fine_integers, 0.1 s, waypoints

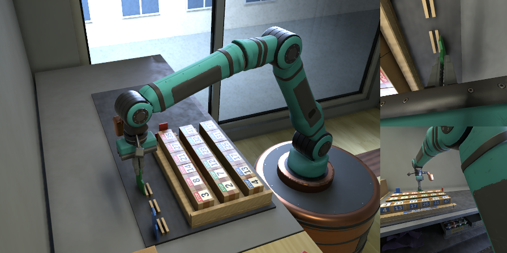R 790 438 90, 0 -1 -100, 91 41 0, 4. Camera 677 1324 852, -4 -83 -56, -100 5 0
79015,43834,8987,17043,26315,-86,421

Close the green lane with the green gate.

79005,43836,10664,17002,26444,-62,20
